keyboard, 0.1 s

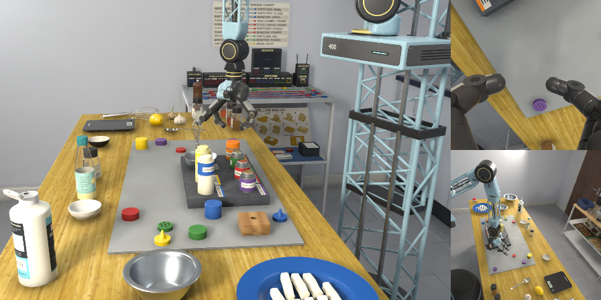R 36 443 1631, 0 100 -1, -94 1 34, 54, tips 0 -40 162, 30 124 158, 0 37 164, -30 125 157. Base. Camera 1455, 1 31 95, 100 -2 0

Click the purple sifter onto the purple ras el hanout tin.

> d1 f8 w29 q3
